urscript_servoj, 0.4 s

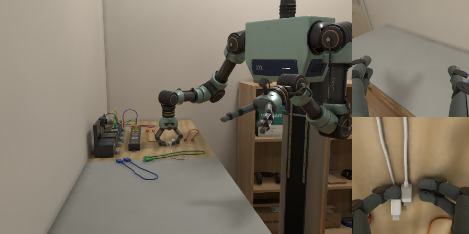R joints -11 41 108 35 -97 39, 351 -428 801, -6 -10 -99, 89 -46 -1, 26, tips 0 -23 129, 12 20 130, -12 21 131. L joints -9 -1 136 0 -62 90, 531 236 1035, 91 0 -41, 0 -100 0, 126, tips 0 75 145, 12 -74 147, -12 -74 147. Torso joints 736. Base. Camera 1267 952 1228, -56 -81 -17, -82 57 -1
servoj([-0.1958, 0.7192, 1.8825, 0.6148, -1.6943, 0.6733]) # right
rq_move(202) # right
set_thumb([0.000, -0.023, 0.129]) # right
set_index([0.012, 0.020, 0.130]) # right
set_middle([-0.012, 0.021, 0.131]) # right
servoj([-0.1592, -0.0136, 2.3817, -0.0040, -1.0769, 1.5624]) # left
rq_move(0) # left
set_thumb([0.000, 0.075, 0.145]) # left
set_index([0.012, -0.074, 0.147]) # left
set_middle([-0.012, -0.074, 0.147]) # left
set_torso([0.736])
set_base([0.000, 0.000, 0.0000])

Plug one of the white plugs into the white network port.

servoj([-0.1996, 0.7178, 1.8787, 0.6091, -1.6834, 0.6736]) # right
rq_move(212) # right
set_thumb([0.000, -0.021, 0.129]) # right
set_index([0.012, 0.016, 0.131]) # right
set_middle([-0.012, 0.016, 0.131]) # right
servoj([-0.1561, -0.0197, 2.3810, -0.0063, -1.0798, 1.5570]) # left
set_base([0.000, 0.000, 0.0004])
